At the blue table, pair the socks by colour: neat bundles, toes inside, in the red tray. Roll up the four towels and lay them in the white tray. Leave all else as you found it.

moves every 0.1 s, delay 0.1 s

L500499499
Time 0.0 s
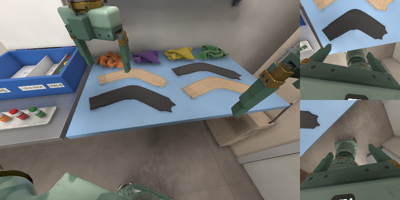C551 R557546272500600499596499472110e621512246 L472548317499600500596501473110e403504299 E516551

R500499499 E509496
E532486
E565471
E599457
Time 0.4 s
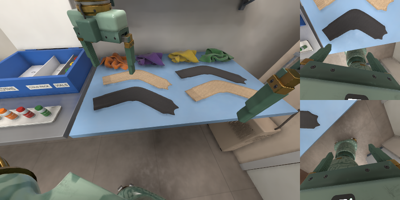C550 R559546269500600499595499469110e621512241 L475548318499600500595501469110e406504302 E518550

L500500500 E625445
E640439
E640438
E627444
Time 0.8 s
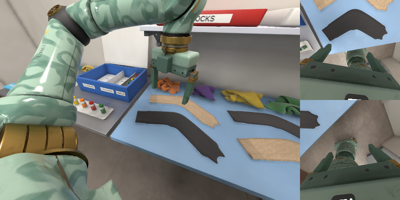C538 R570550238500600499570499429110e613516185 L517552320499600500571501429110e448508337 E545538

E600456
E564472
hold
hold
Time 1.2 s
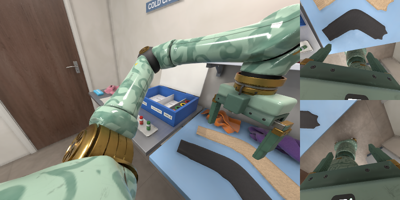C526 R566554205499600499529499404110e579520138 L557556302500600501529501404110e505512350 E573526

hold
hold
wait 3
E493500
E477500
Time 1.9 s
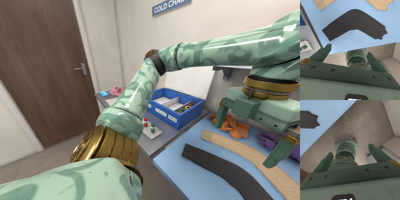C525 R565554204499600499526499403110e576521136 L559557300500600501527501404110e508513350 E575525

E454500
E428500
E403500
E380500
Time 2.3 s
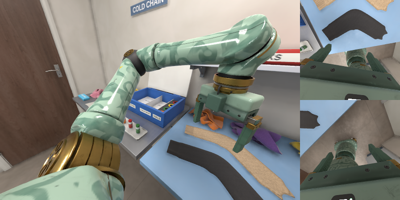C525 R569554217500600499545499411110e594521153 L544557310499600501546501411110e483513348 E563525

E360500
E343500
E330500
E322500
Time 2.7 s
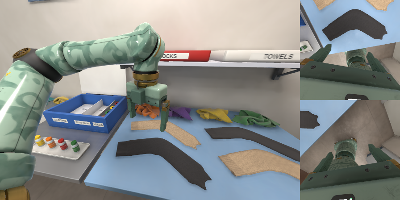C525 R565554256500600499588499452110e621520218 L491557320499600500588501452110e420513317 E529525

E318500
E318500
E323500
E332500
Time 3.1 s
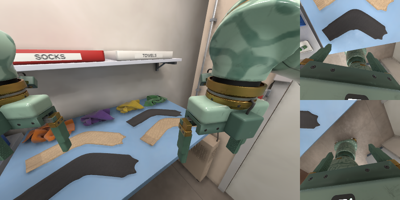C525 R529554292501600499596499527110e596520304 L432557286499600500596501527110e383513234 E485525

E346500
E363500
E384500
E407500
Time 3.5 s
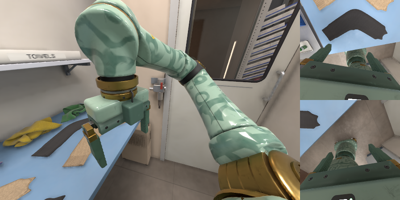C525 R485554295501600500560499580110e532521346 L412557231500600499560501580110e405513161 E447525

E433500
E460500
hold
hold
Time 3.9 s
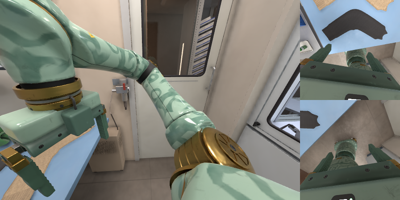C525 R468554288501600500535499594110e498521349 L416557206500600499535501594110e428513136 E431525

hold
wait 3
E501499
E514495
E539486
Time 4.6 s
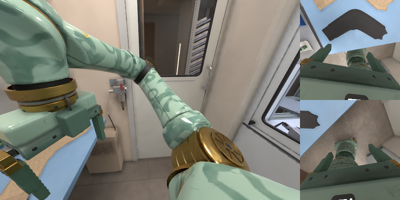C525 R467555287501600500534499594110e497521349 L416557205500600499534501594110e429513135 E430525

E572474
E604463
E631453
E647448
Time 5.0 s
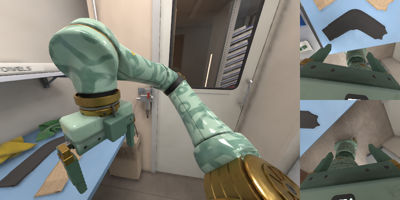C519 R486557296501600500561499579110e533523345 L412559233500600499561501579110e404515162 E448519

E652446
E645448
E626455
E597465
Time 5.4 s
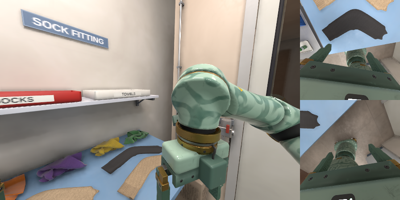C507 R523561295501600499594499534110e590527312 L427563281499600499594501535110e383519226 E480507

E561478
hold
hold
hold
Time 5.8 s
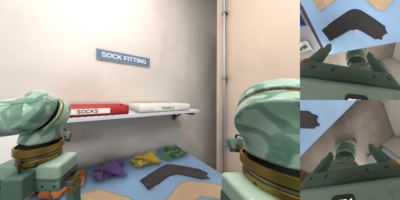C500 R544563285501600499600499501110e612529279 L449565304499600500600501501110e388521267 E500500

hold
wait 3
B501498502
B503495505
B506491509
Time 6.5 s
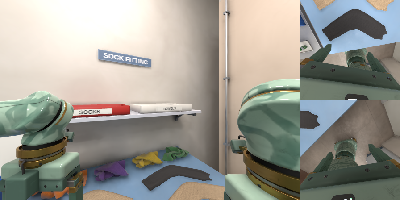C500 R544563285501600499600499500110e613529278 L449565305499600500600501501110e389521268 E500500

B509487514
B512483519
R500500500 B515479522
B517475525
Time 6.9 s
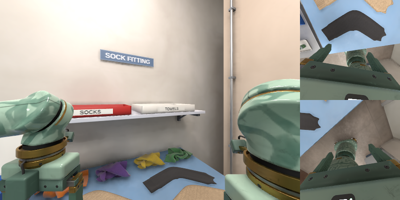C500 R544563285501600499600499500110e613529280 L449565305499600500600501501110e389521268 E500500

B519472529
B520470532
B522469534
B523467535
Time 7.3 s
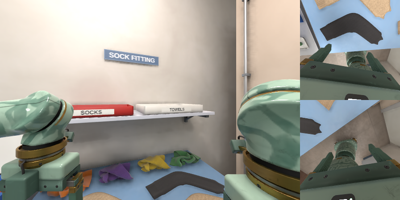C500 R544563285501600499600499500110e613529281 L449565305499600500600501501110e389521268 E500500

B524465536
B525465537
B525465537
B524466536
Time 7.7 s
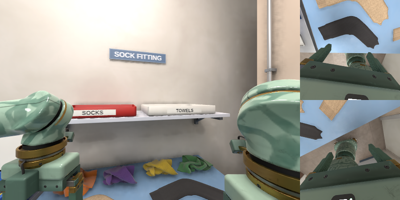C500 R544563285501600499600499500110e612529279 L449565305499600500600501501110e388521268 E500500

B523467535
B521469533
B520471530
B518473527
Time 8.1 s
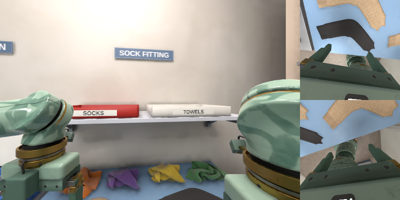C500 R544563285501600499600499500110e613529281 L449565305499600500600501501110e389521268 E500500

B516476525
B514480521
B511484517
B508488513
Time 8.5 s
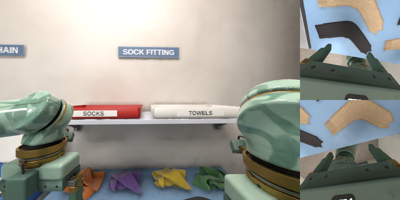C500 R544563285501600499600499500110e612529280 L449565305499600500600501501110e389521268 E500500

B506492509
B503496504
hold
hold
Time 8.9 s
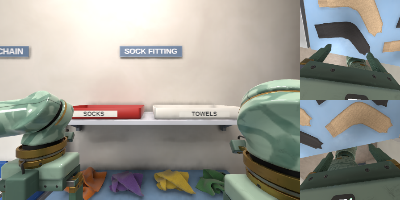C500 R544563285501600499600499500110e612529278 L449565305499600500600501501110e388521268 E500500

hold
hold
E500501
E500513
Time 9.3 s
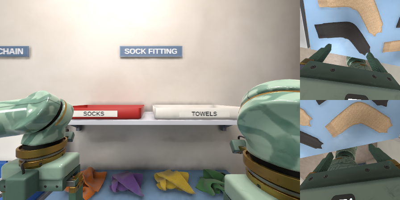C500 R544563285501600499600499500110e612529278 L449565305499600500600501501110e389521268 E500500

E500540
E500574
E500606
E500627
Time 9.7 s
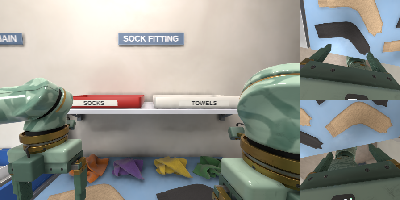C507 R544561284501600499600499500110e612527277 L449563304499600500600501501110e389519267 E500508

E500632
E500621
E500595
E500559
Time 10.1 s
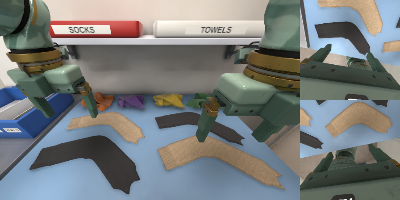C538 R544550284501600499600499500110e612516277 L449552303499600500600501501110e389508266 E500538

hold
hold
hold
hold
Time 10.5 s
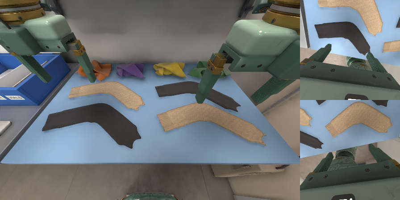C550 R544546285501600499600499500110e612512279 L449548305499600500600501501110e388504268 E500550

hold
hold
R487507508500504500493 L492507504500499500493
R473515516500509500486 L484514509500498500486
R466520520500510500500 L480519513500497500500
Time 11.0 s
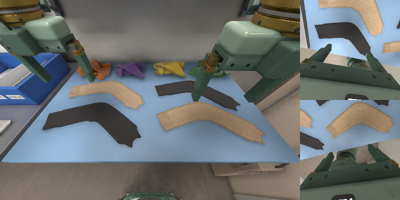C550 R540548288501600499600499496096e610512281 L447550306499600500600501502096e387505268 E500550

R467520520500510500494 L480518512500497500493
R468519520501510501500 L482517510501497500500
R467519520501511501493 L481517511501497500494
R467519520501511501500 L481518512500497500500
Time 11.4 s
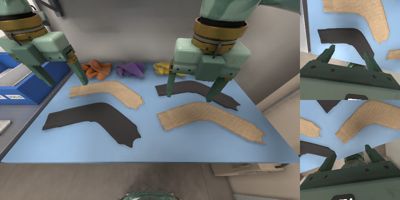C550 R527556296501600499598499481083e598516290 L439558311500600500600500506083e383512267 E500550

R468519520501510500493 L481518512500497500493
R468519520501510500500 L482517511501497500500
R467519520501510501493 L481517511501497500493
R467519520501511501500 L481517511500497500500
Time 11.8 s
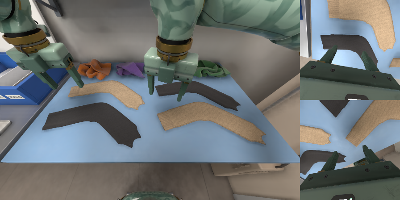C550 R515564304501600499595499468076e585519297 L432565315500600500599500510076e380518266 E500550

R468519520501511501493 L481517511500497500493
R468519520501510501500 L482517511
R468519520501510501493e467516507 L482517511501497500493
R467519520501510500500 L481518512501497500500
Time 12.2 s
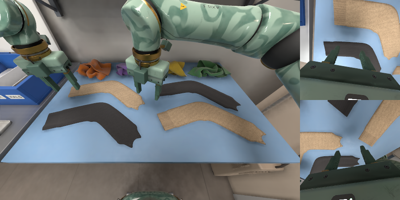C550 R500573313500600499588499453055e572524301 L423573321500600499599500514055e378523265 E500550

R468519519501510500500 L481518513501497500500
R475519516501508501500 L485518518
R482519513501506501497 L488518523500498500497
R486519511501505501500 L490518526
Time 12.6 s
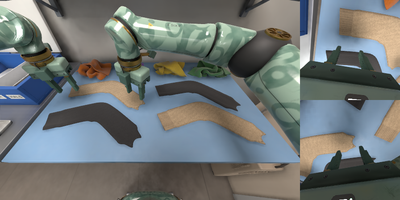C550 R489581320501600499582499442055e558530303 L416581326500600500598500518055e377528266 E500550

R486519510501505501500 L490518527501498500500
R485519510501505500500 L490518527
R486518509501504500500 L491517525501499500500
R492511506 L494510516
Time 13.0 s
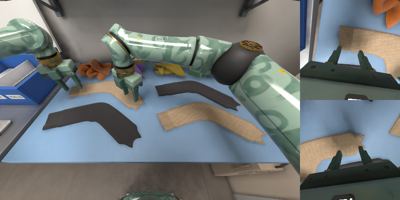C550 R482589325500600500577499436052e551535303 L411589337500600499598500520052e381532272 E500550

R498503502500501501497 L498503506501499500497
R500499499500501501497 L501498500501499501497
hold
hold
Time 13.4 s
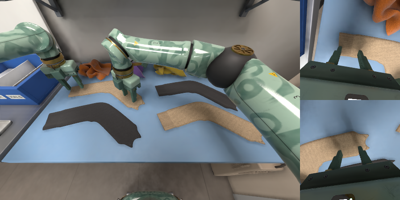C550 R480592326500600500575500434049e548537302 L410592342500600500598500521049e383533275 E500550

hold
L500499499
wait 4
R500498499 L500498499
hold
hold
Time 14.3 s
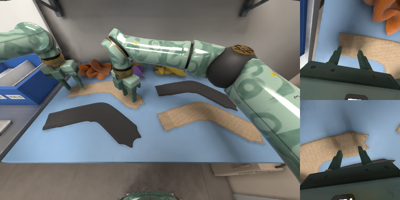C550 R480592326500600500575500434049e548537302 L410592341500600500598501521049e382533275 E500550

hold
R500505500501499500500 L504506500501501499500
R499510501 L507511500
R499509501 L506508499
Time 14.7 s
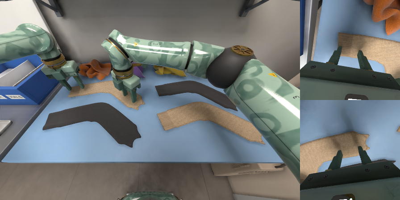C550 R480593326500600500576500435049e548538302 L411593342500600501598500521049e382533275 E500550

R500503500
L501499499
hold
L500500500
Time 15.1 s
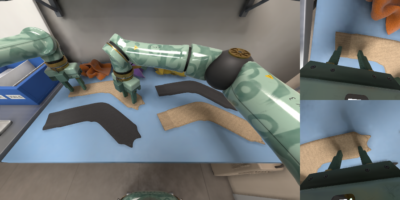C550 R480595327500600500576500435049e548539302 L412595341500600501598500521049e382534275 E500550

R500501500 L500501500
R500502499 L500502499
R500502499 L500502499
R500502499 L500502499
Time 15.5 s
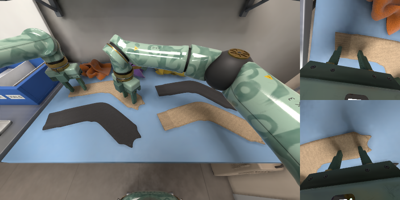C550 R480595327500600500576500435049e548539302 L412595342500600501598499521049e383535275 E500550

hold
hold
hold
L500500499
R500501500 L500502500
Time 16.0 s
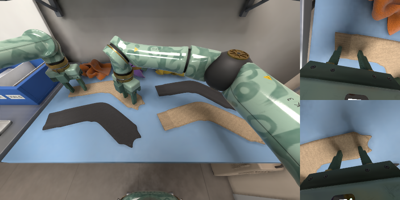C550 R480596326500600500576500435049e548540302 L412596341500600501598499521049e383535275 E500550

R500502500 L500503500
R500502500 L500502500
R501502499 L500502499
R501503499
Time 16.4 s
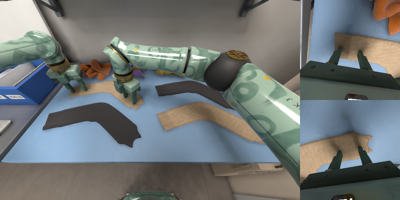C550 R480597327500600500576501435049e548540302 L412597342500600501598500521049e383535276 E500550

L500502500
R500502500 L500503500
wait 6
R500503500500500499494 L501502500500500500494
R499502501 L502502500
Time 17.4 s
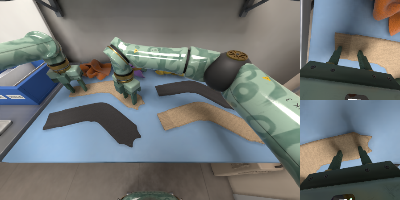C550 R480597327500600500576500435049e548540303 L412597342500600501598500521049e383536276 E500550

R498502502500500500490 L503502500500500499493
R497502503 L504502500
R497502502500500500490 L504503501500500499493
R498503502 L504503501
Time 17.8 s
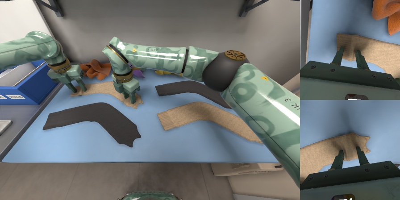C550 R479597327500600500576500435039e546540302 L413597342500600501598500521037e383535276 E500550

R498502502500500500495 L504502501500500500494
R497502503 L504503501
R497503503500500500494 L504503501500500500494
R498503502 L504502500
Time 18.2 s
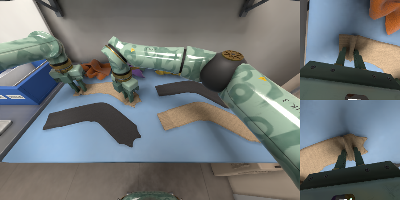C550 R478597328501600500576500435024e545540302 L414597342500600501598500521025e384535277 E500550

R498502502500500500494 L504503500500500499493
R498502503 L504503501
R497503503500500500496 L503503501500500500496
R497503502 L503503501
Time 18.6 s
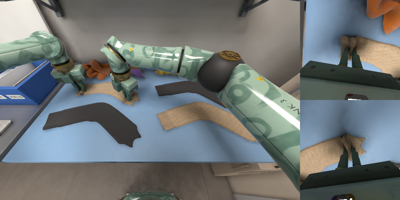C550 R477597329501600500576500435013e543540302 L415597343500600501598500521012e384535278 E500550

R498502502500500500495 L504502500499500500495
R498503502 L504503500
R498503502 L503503501
hold
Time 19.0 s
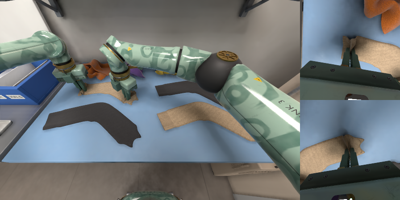C550 R476597330500600500576500435005e542540301 L417597343500600500598500521004e385535278 E500550

L501503500
R500502501
hold
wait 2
R500497499500500500508 L501497498
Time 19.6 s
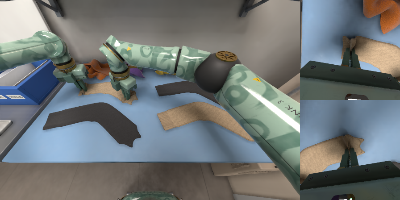C550 R476597330500600500576500435005e541540301 L417597343500600500598500521004e385535279 E500550

R499492498500500500490 L502491497
R499487497 L502486497
R500485494 L502484495
R502482488 L503482487
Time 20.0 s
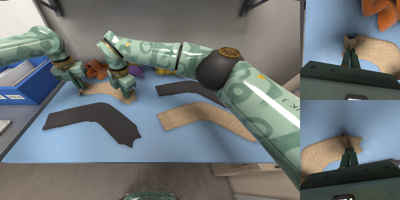C550 R476593329501600500576500435005e542538301 L418593342500600500598500521004e385534278 E500550

R503479481 L503480479
R505477476 L503477475
R506477475 L505476475
R513476477 L513476476
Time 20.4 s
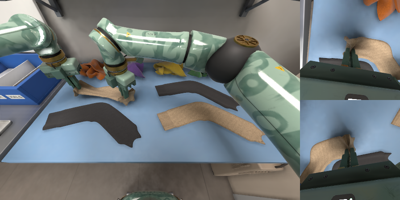C550 R477584321500600501576500435005e546533301 L419585334500600501598500521004e381530273 E500550

R520475478 L520475477
R525474479 L524473477
R526475480 L525474478
R533484486e533496501 L532484483
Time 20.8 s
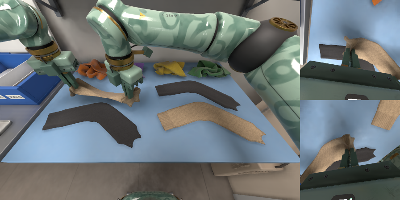C550 R485574312500600501576500435005e555526302 L427574324500600501598500521004e380524269 E500550

R540494492 L539495490499499500500
R545500496499499500500 L544500494
R545500496 L545499494
R545499495 L544499493500499499500
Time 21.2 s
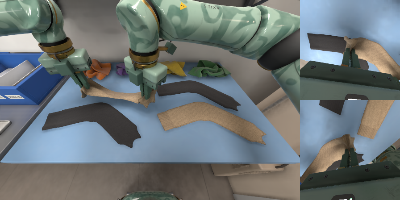C550 R502571309500600500577501436005e571525301 L444571320500600500598500522004e386519274 E500550

R545499496500499499500 L543499493
R545500496 L543500494
R545500496 L544500494500499500500
R545500496499499500500 L544500494
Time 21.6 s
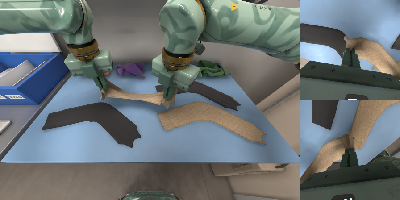C550 R521571307500600501577501436005e589525297 L462571318500600500597500523004e397514283 E500550

R545500496 L543499494
R545500496 L543499493500499499500
R544500496500499499500 L543499493
R544500496 L544499494500499499500
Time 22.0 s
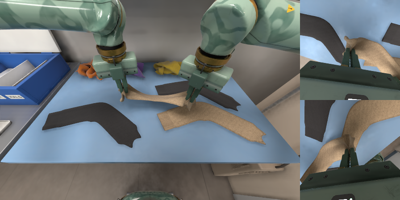C550 R539571306499600500578501437005e607526288 L481571316500600500597500524004e411510290 E500550

R545499495 L543500494
R545499495 L543500494500499500500
R544499496500499499500 L543500494
R544500496 L543500494501499499500
